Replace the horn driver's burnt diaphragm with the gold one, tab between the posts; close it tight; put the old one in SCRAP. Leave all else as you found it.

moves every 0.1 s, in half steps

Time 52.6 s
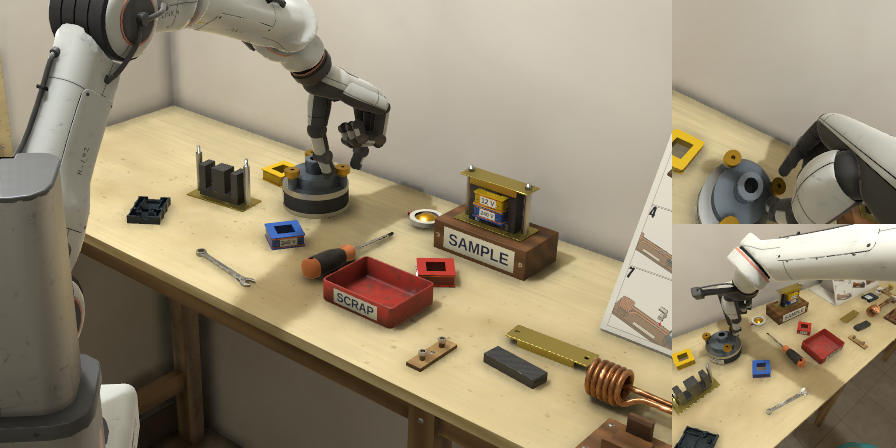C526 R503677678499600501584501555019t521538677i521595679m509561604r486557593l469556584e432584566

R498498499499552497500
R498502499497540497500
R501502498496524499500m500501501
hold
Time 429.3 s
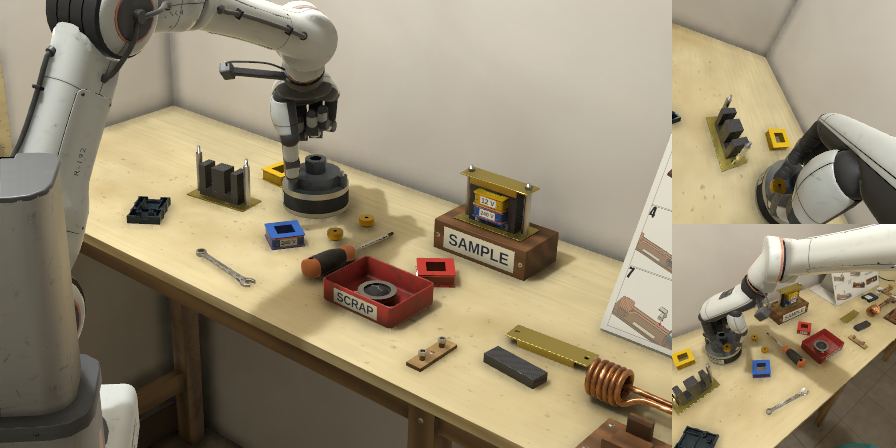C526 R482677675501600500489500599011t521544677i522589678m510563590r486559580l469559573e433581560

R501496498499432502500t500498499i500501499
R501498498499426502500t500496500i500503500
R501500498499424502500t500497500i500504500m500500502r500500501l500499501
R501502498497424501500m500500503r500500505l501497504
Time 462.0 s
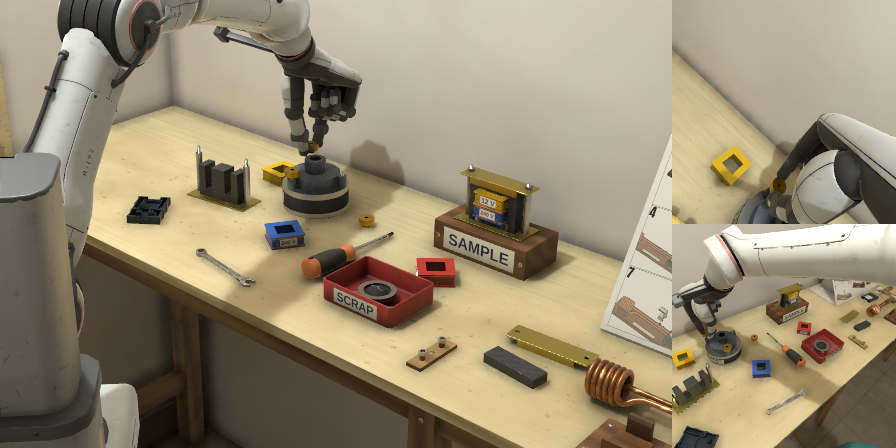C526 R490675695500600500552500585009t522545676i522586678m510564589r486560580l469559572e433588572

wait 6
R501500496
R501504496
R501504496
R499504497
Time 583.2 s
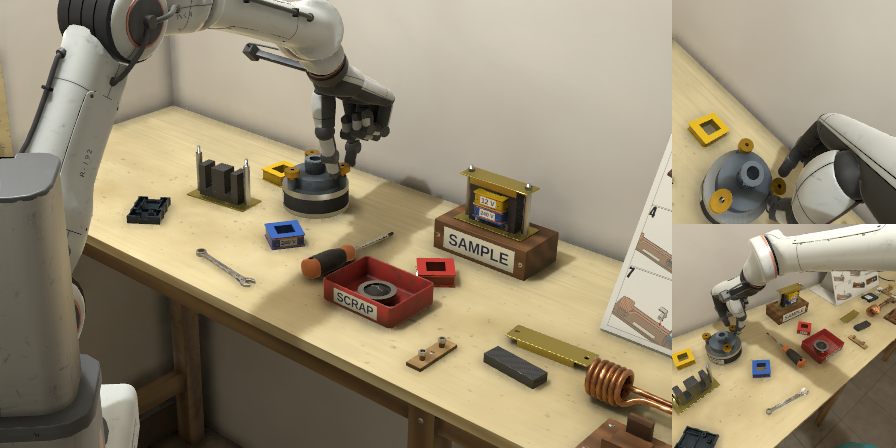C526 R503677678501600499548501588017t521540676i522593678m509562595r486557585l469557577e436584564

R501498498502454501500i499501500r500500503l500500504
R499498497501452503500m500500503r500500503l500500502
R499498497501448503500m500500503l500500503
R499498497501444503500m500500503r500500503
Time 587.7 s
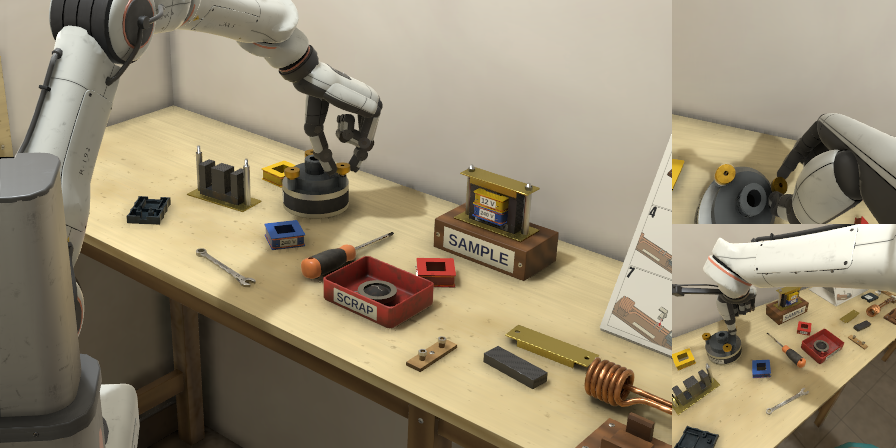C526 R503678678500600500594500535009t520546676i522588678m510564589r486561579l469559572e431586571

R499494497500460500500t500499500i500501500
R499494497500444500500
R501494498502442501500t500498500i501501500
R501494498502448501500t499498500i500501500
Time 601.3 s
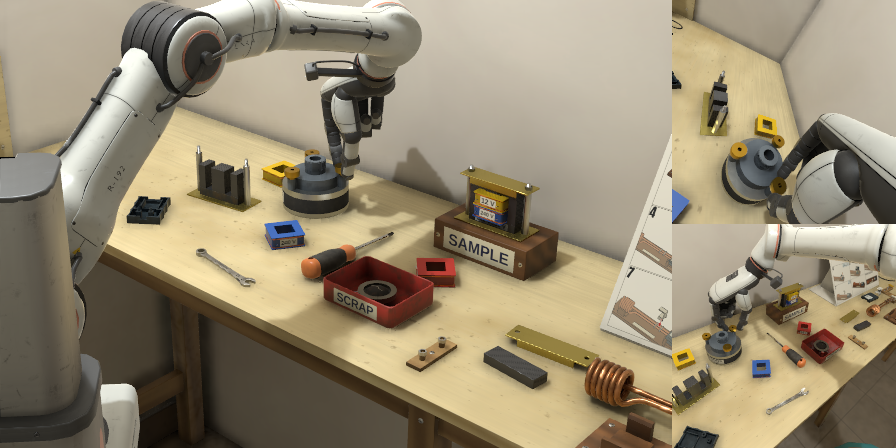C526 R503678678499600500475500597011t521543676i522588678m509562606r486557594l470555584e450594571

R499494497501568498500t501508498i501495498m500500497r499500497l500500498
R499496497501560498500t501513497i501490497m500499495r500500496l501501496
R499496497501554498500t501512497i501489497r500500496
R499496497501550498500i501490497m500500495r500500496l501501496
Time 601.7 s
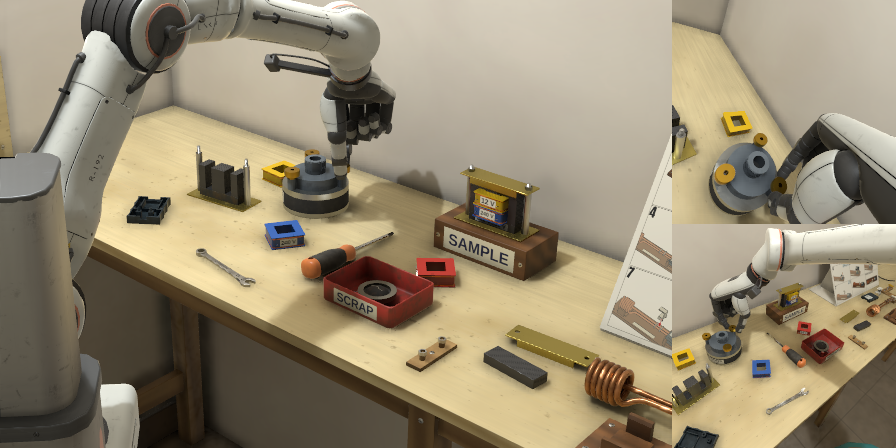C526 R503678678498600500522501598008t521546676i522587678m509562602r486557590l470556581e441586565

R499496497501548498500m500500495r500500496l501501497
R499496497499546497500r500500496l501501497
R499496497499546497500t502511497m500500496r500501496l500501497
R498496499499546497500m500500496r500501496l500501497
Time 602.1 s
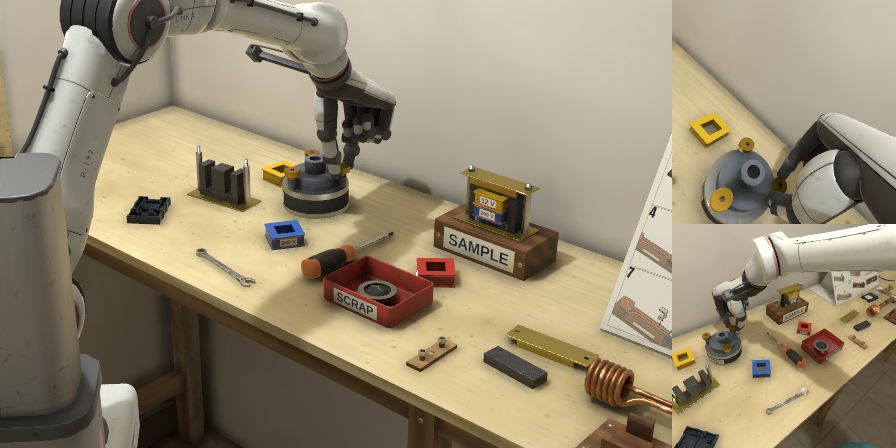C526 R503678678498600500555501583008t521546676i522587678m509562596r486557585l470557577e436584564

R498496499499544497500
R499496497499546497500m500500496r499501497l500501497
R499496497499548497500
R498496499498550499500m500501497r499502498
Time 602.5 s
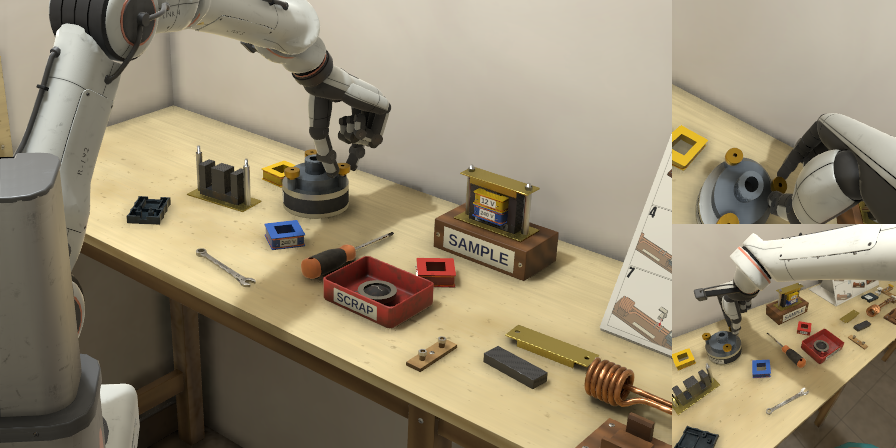C526 R503678678499600500580501559008t521546676i522587678m509562592r486558581l469559573e432584566

R498496499498550499500
R499496497499540497500m500502498r500502498
R499496497499528497500
hold
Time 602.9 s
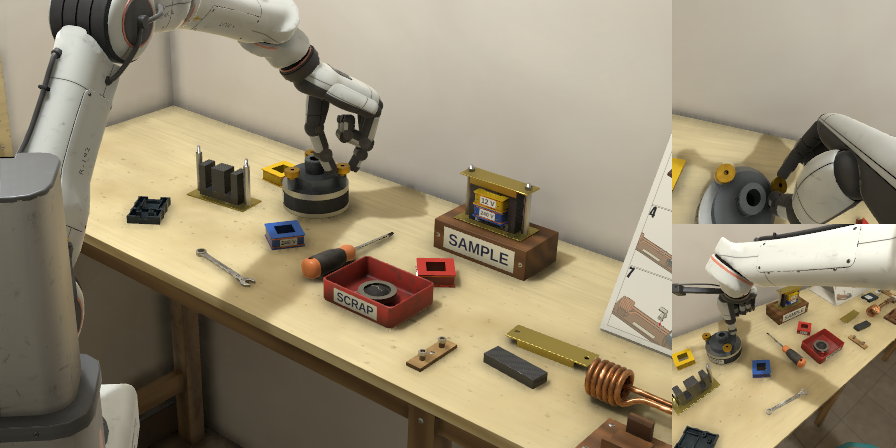C526 R503678678500600501595500533009t521546676i522587678m509564589r486560580l469559573e431586571

hold
R500496500500492500500t502509498i501491498
R500496500500482500500t501504499i501496499
R499496497500462500500t500499500i500501500
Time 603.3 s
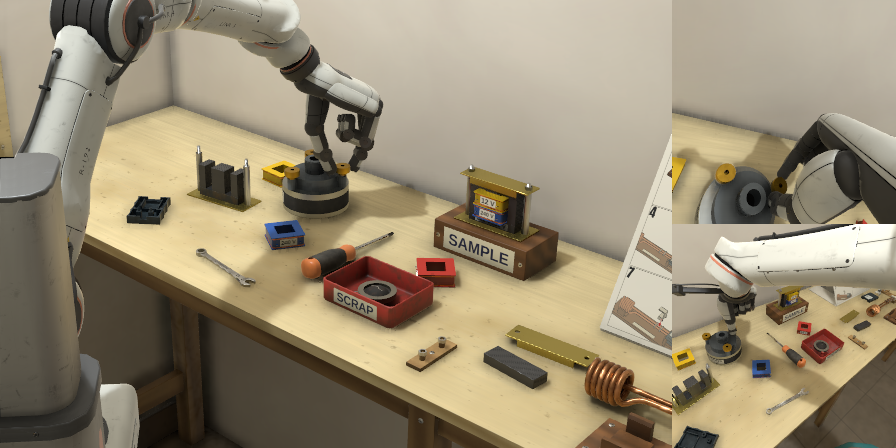C526 R503678678500600500593500538009t521545676i522587678m509564589r486560580l469559573e431586570

R499496497500444500500i500501500
R499494497500440500500t500499500i500502500
R501494498503448499500t500498500i500502500
R501496496502452501500t500497500i500503500
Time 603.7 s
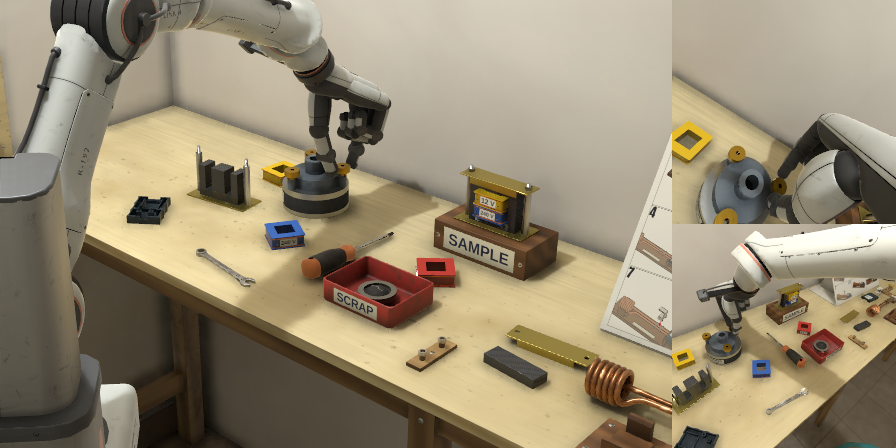C526 R503677678500600499570500572013t521543676i522590678m509564589r486560580l469559573e433583565

R499496496502454501500t500497500i500502500
R501496498502454501500t500497500m500500503r500498503l501498503
R501498498502456501500i499501500m500498509r500497509l501496504
R501498498501454503500m500499506r500500507l501498507
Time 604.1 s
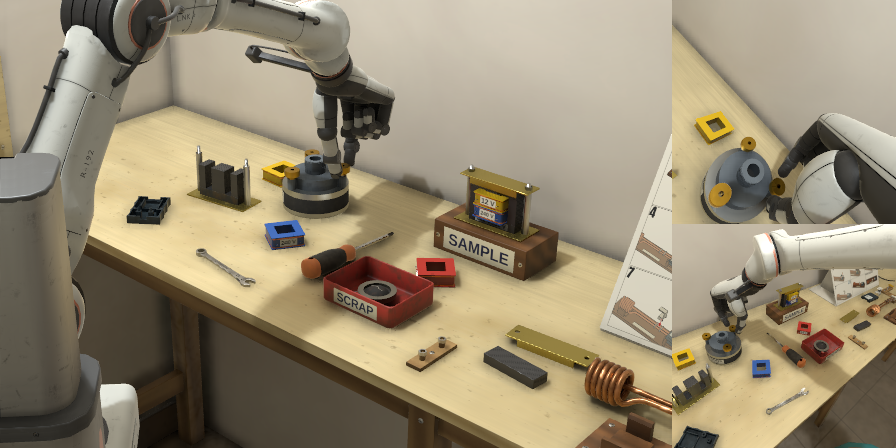C526 R503677678501600499541500591017t521540676i522593678m509564592r486558583l470557575e437584564

R499500497501452503500i499501500m500498509r500499504l500499505
R499498497501450503500m499501506r500500503
R499498497501446503500m499502505l500500502
R498498499501440503500m500500503r500500503l501500502
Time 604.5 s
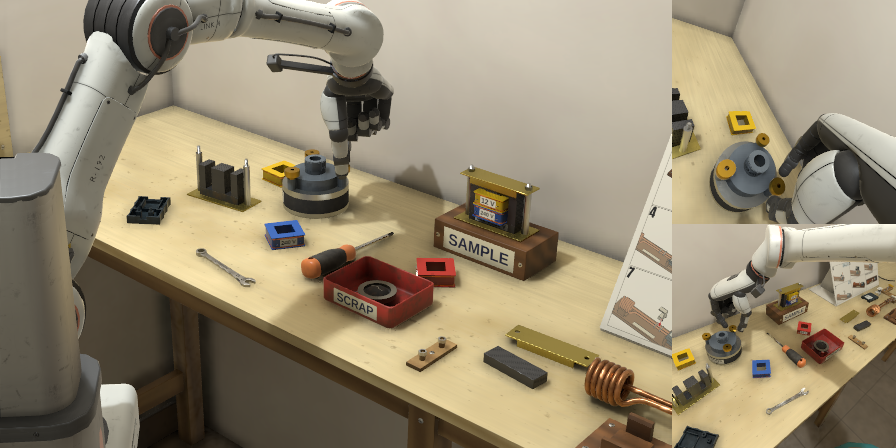C526 R503677678501600499504501600018t521540676i521594678m509563601r486558589l469556580e443588566

R498500499501436503500m500500503r500500503l501500502
R497500497501436503500r500500503l501500503
R497502497499448502500m500500502r500500503
R499502497499464502500m500499502r500499502l500500502
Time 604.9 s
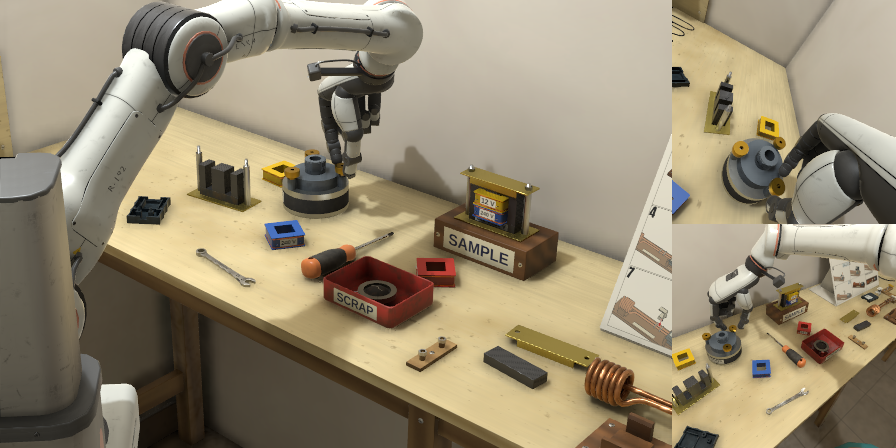C526 R503677678501600500460500592018t521540676i521594678m509563604r486558593l470556584e452597573

R499502497499480504500
hold
hold
hold
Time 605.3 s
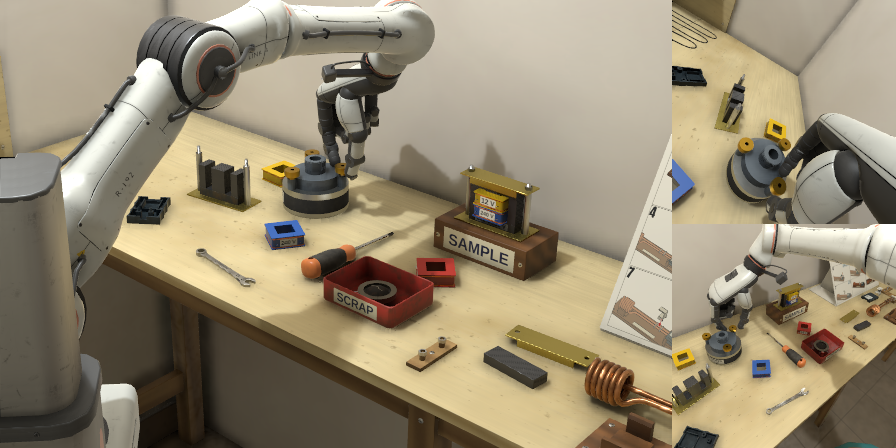C526 R503678678500600500452500588017t521540676i521594678m509562605r486557594l470556584e455601575

Rt500501500i500498500
R497498497500502500500t500504500i500495500
Ri501495500m499500500
Rt500504500i501494500
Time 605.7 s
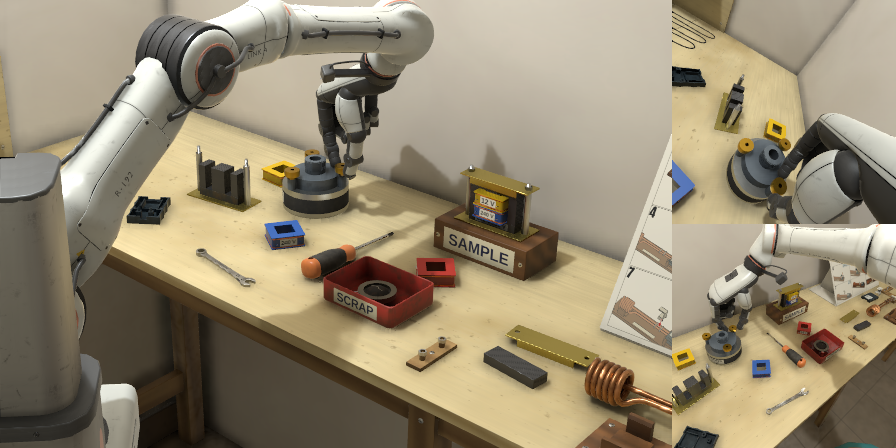C526 R503678678499600500453500588011t521543676i522590678m509562605r486557594l470556584e455601575

R499496497501502498500t500503500i501495500
R499498497501506498500t501503500i501495500
R499498497500516500500t500501500i500497499
R499498497500532500500t501506498i500493497m501500497r500501497l501500498
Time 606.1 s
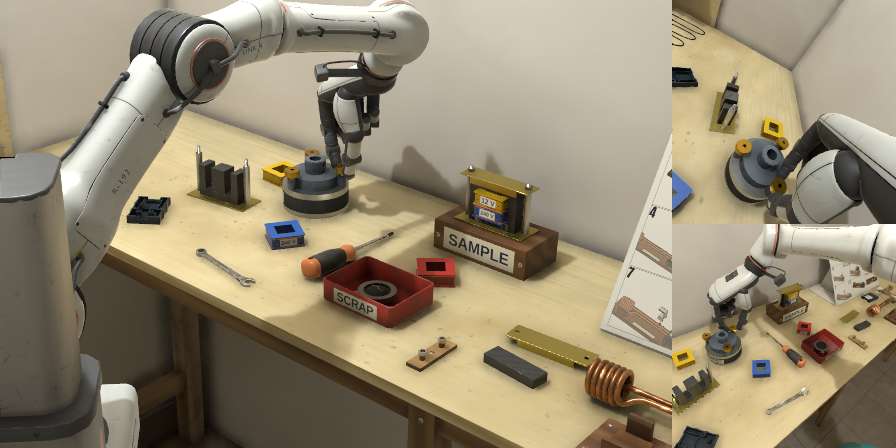C526 R503678678500600500461500592009t521544677i523587678m508562605r486557594l470556584e453599573

R499496497500552500500t501511497i501489496m501500495r500500496l501501496
R499496497502568501500i501489497r500500496
R499496497503568499500t502511497i502489497m500500495r500500496l501501496
R499496497501560498500m500500496r500500496l501501497
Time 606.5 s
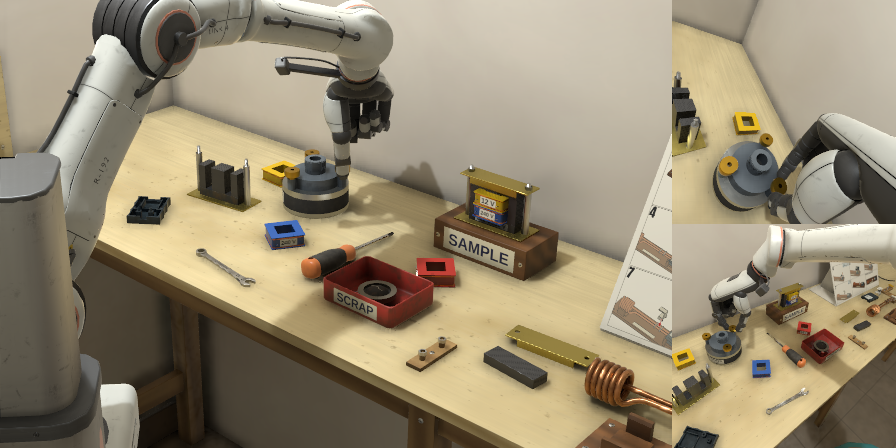C526 R503678678499600500507500600008t521545676i523586678m509562599r486557588l470557579e444589567

R499496497501556498500m500500496r500500496l500501497
R499496497501552498500m500500496r499501496l500500497
R499496497501548498500m500500496r499501496l500501497
R497496497499546497500m500500496r500501496l500501497
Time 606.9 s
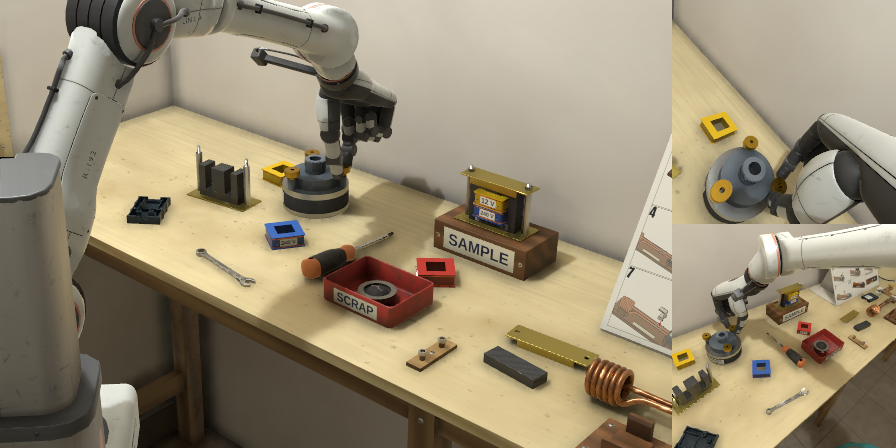C526 R503678678498600500545500589008t521545676i523587678m510562594r486558583l470558576e438584564

R497496497499544497500m500500496r500501496l500501497
R498496499499544497500
R498496499499546497500m500501497r499502498l500501498
R499496497499548497500
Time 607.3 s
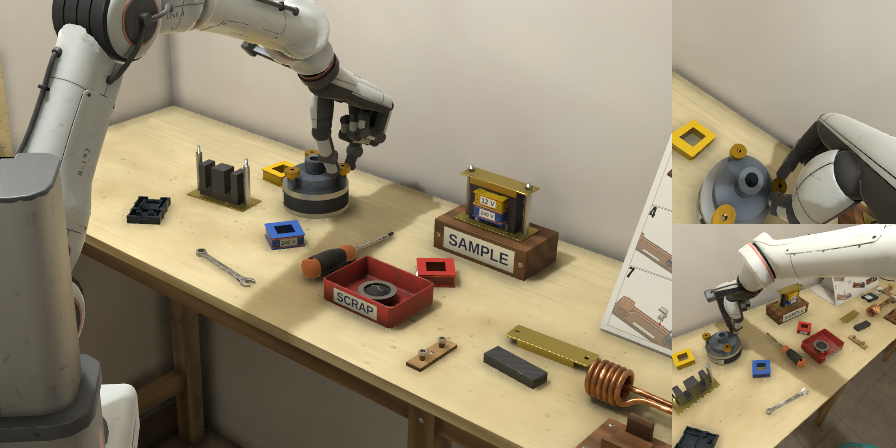C526 R503678678499600500572500569008t521546676i523587678m510563590r486559580l469559573e434583565

R496496499498548499500
R498498499498550499500m500501499r500502499
R499498497499548497500
R498496499499540497500
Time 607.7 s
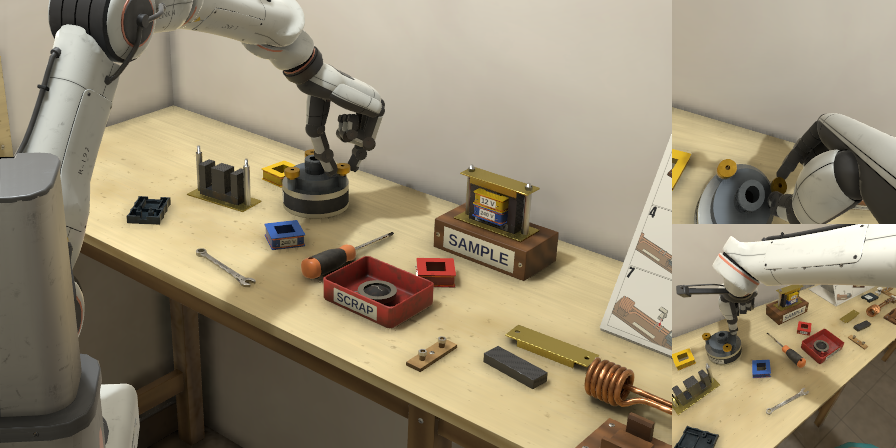C526 R503678678500600501592500539009t521546676i523587678m510564589r486561579l469559572e431585569

R498496499498526499500
R499496497498512499500
R499496497
hold
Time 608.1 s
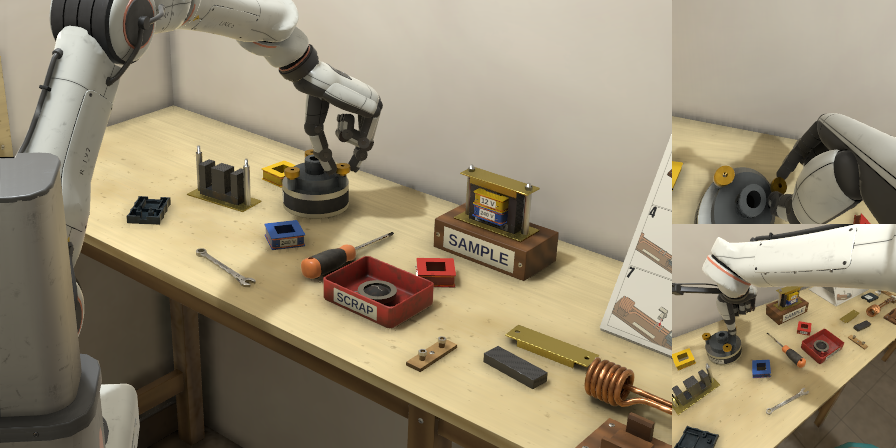C526 R503678678500600500595500532009t521545676i523587678m510564589r486561579l469559572e431586571

hold
R498496499500492500500t501506499i500494498
R498496499500482500500t500501500i500499500
R499496497500462500500t500499500i500501500
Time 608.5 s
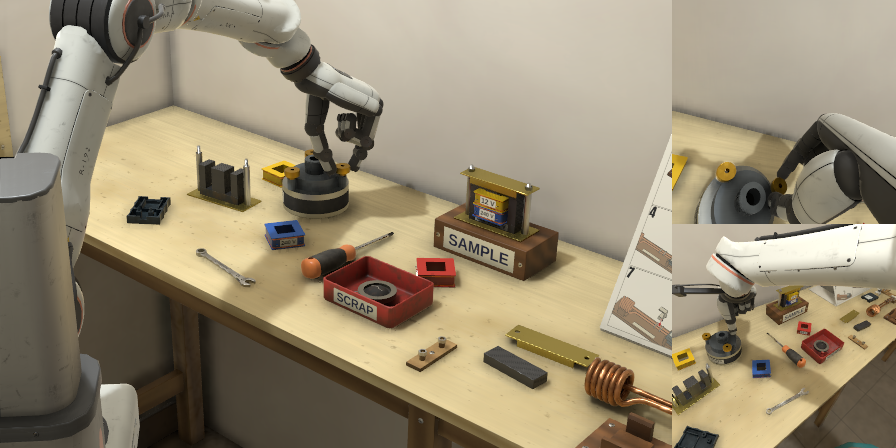C526 R503678678500600500591500541010t521545676i522588678m510564589r486561579l469559572e431586570

R499496497500444500500t500498500i500501500
R499496497502442501500t500498500i500502500
R501494498502448501500t500497500i500502500
R501496496502452501500t500497500i500503500
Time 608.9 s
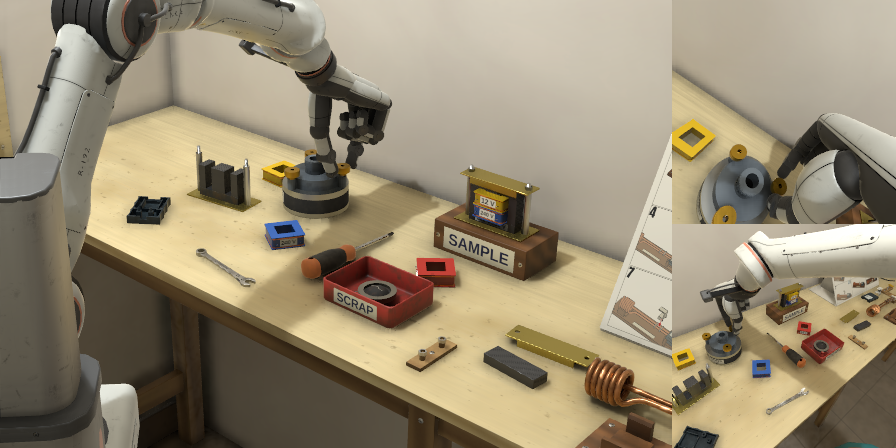C526 R503677678500600499567501575014t521542676i522591678m510564589r486561579l469559572e433583565

R501496496502454501500i500503500m500500503r500499502l500499502
R501496496502454501500m500498509r500495505l501496504
R501496498502456501500t500499500i499502500m499498512r500497508l500498506
R499498497502454501500m499499510r500499505l501499504
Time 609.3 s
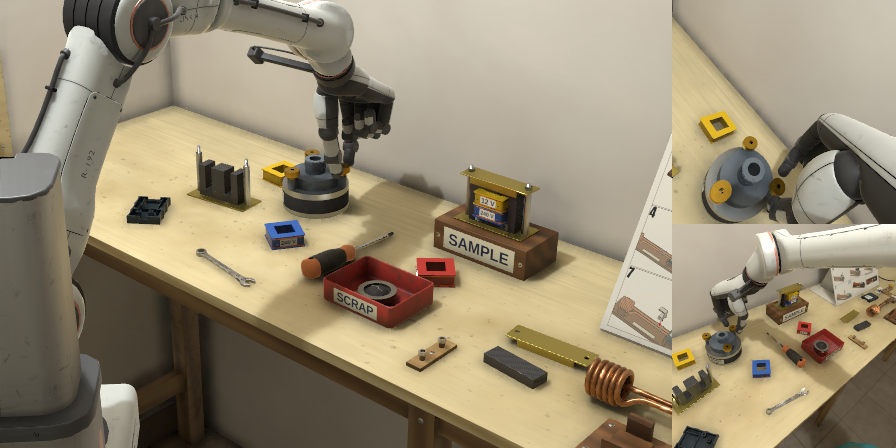C526 R503677678501600499537501593016t520540676i522594678m509562599r486557586l469557577e437584564

R499500497501452503500m499500507r500500504l501499508
R499498497501450503500t501499501m500500503r500500503
R501498498502446501500m500500503r500500503
R499498497501440503500t501499500r500500503
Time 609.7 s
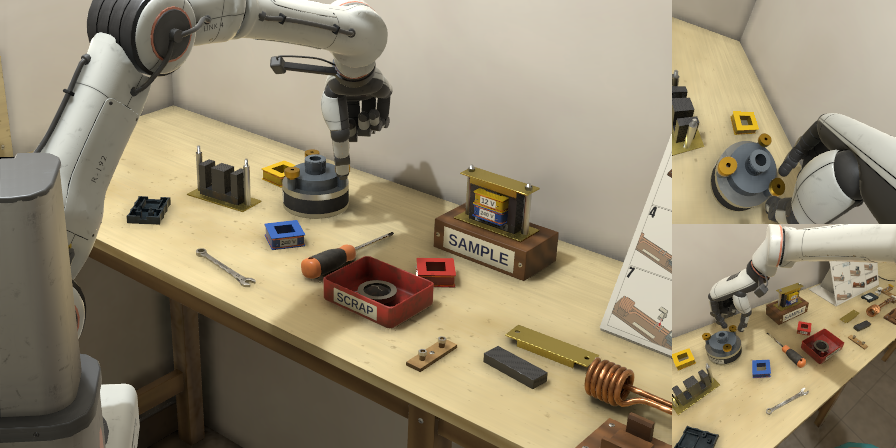C526 R503677678501600500498500600018t521539677i522595678m509561604r486557590l470555584e443588566

R499500497501438503500m500500502r500500503
R499500497501438503500r500500503
R499500497499448502500r500500503
R499502497499462502500m500501501
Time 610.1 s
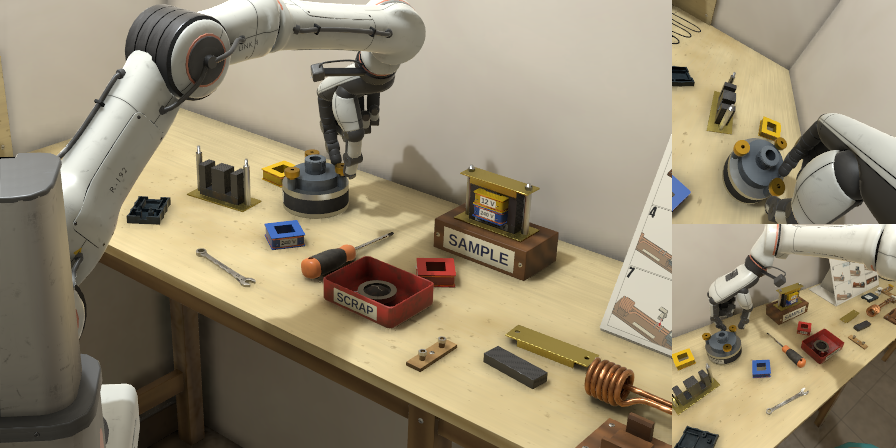C526 R503677678501600501457500590018t521539676i522595678m509561605r486557593l470555584e452597572

R499502497499480504500
hold
hold
R497498497
Rt500501500i500497499
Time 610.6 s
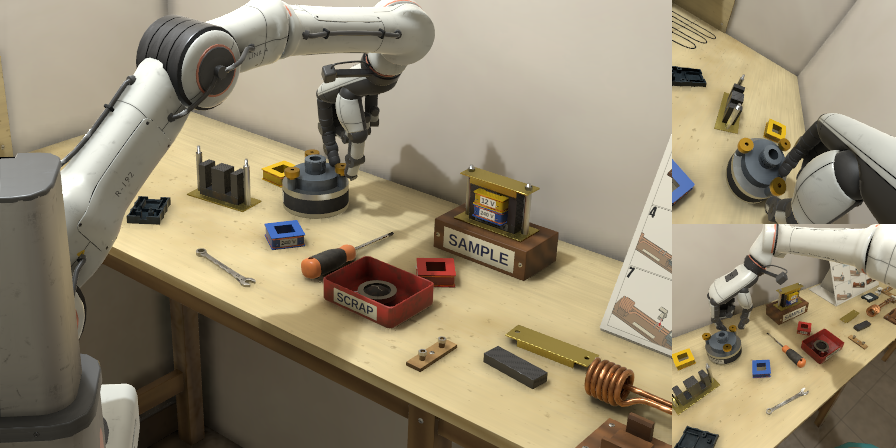C526 R503678678499600500452500588019t521539676i522595678m509562606r486557594l470555584e455601575

Rt500504500i500494500
hold
R498498499501502498500t500504500i500496500
Rt500504500i501494500
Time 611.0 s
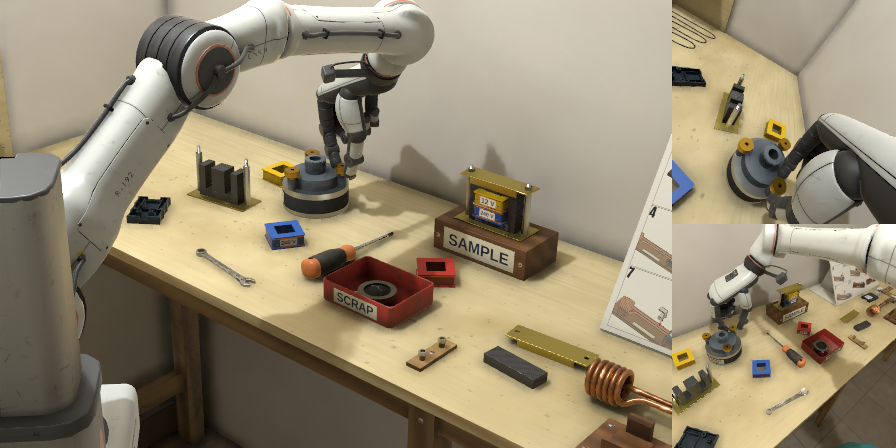C526 R503678678500600500453500588012t522542676i522589678m509562606r486557594l470555584e454601574

R497496497i501494500
R499498497500502500500t500499500i501494500
R499498497500514500500t500503499i500496498m500500499r500500499
R499498496500530500500t501509498i501492497m500500496r500500496l500501497
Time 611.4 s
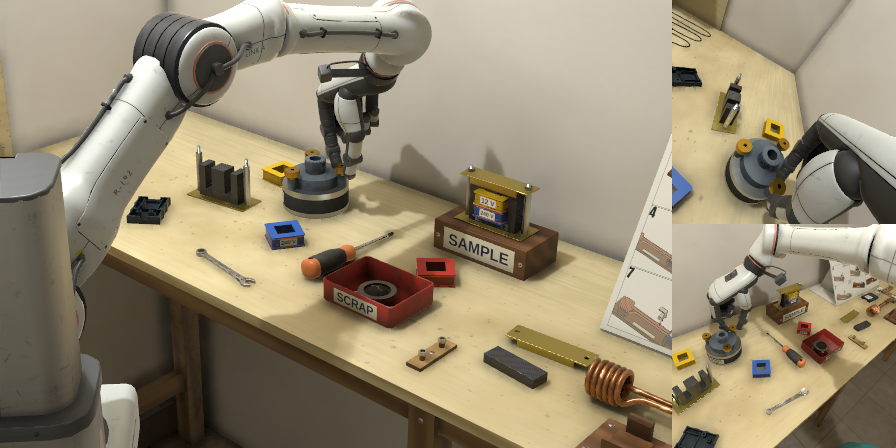C526 R503678678500600500457500590010t521543677i522586679m509562606r486557594l470555584e453599574

R499496496500550500500t501514497i501488496m500499495l501501496
R499496496500566500500t502512497m500500495r500500496
R499496497503568499500i502488496m500500495r500500496l501501496
R499496497503562499500m500500496r500500496
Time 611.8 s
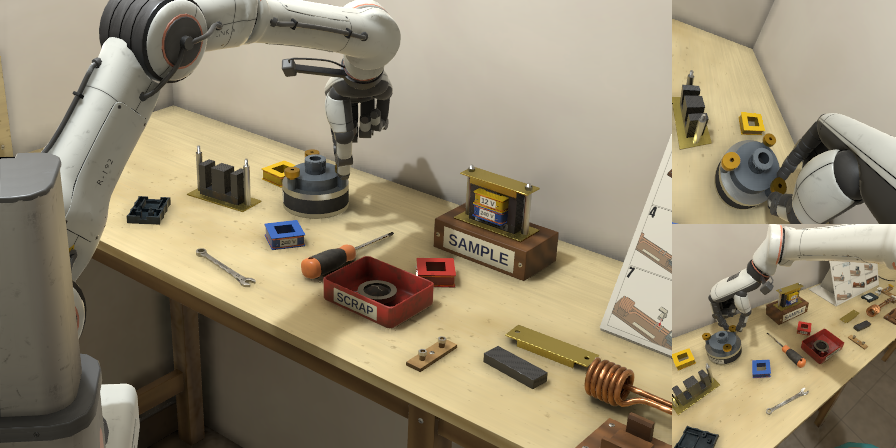C526 R503678678499600500500500600008t521545676i522586678m509562600r486557589l470556580e445589567

R499496497501556498500m500500496r500501496l501501497
R499496497499552497500m500500496r500501496l500501497
R497496497499548497500
R497496497501546498500m500500496r499501496l500501497
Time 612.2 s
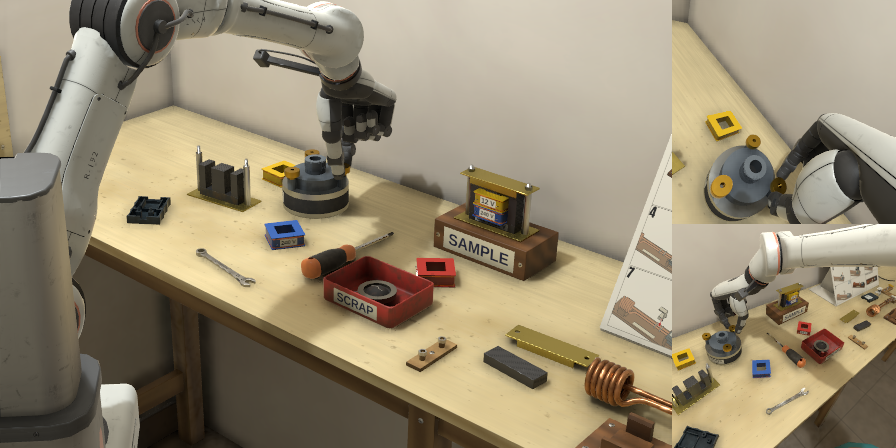C526 R503678678499600500539501592008t521545676i523586678m509562595r486558584l470558575e438585564

R497496497501544498500m500500496l500501497
R497496497501544498500
R496496499499546497500m500501497r500502498
R496496499498546499500
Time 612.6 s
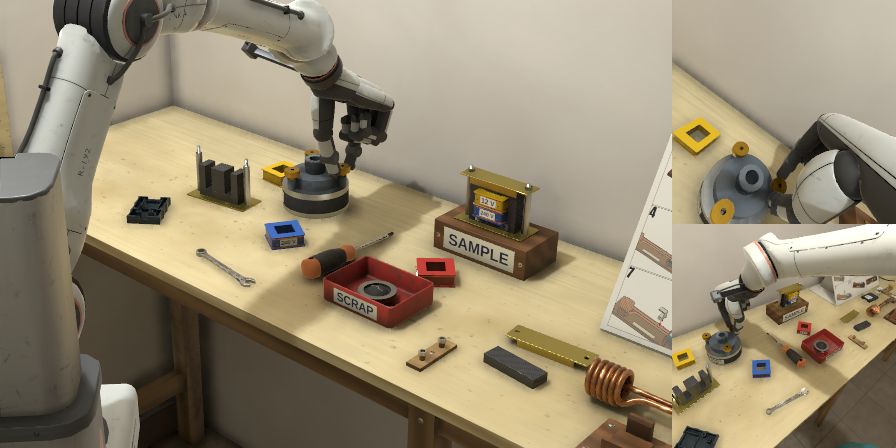C526 R503678678499600501567500574008t521545676i523587678m510563591r486559581l469559573e434583564

R496498499498546499500
R499498497498550499500t503510497r499502499
R499496497498552499500
R496496499499544497500
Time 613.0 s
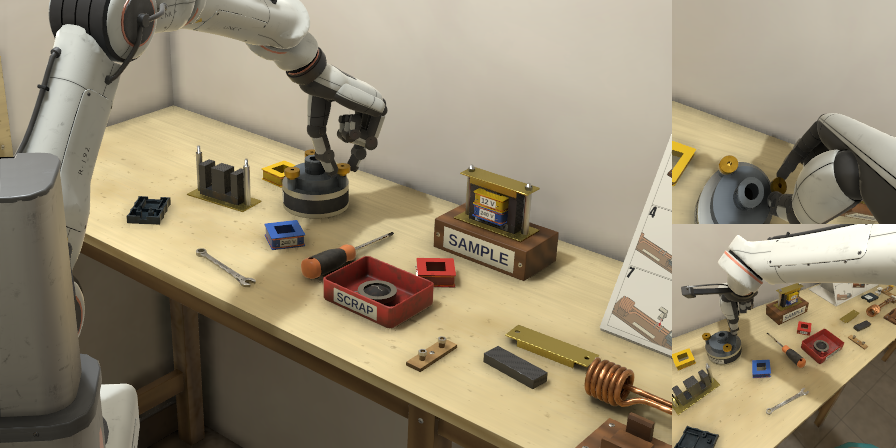C526 R503678678499600501589501545008t521545676i523587678m510564589r486561580l469559572e432585568

R496496499499532497500
hold
R498496499498504499500
hold
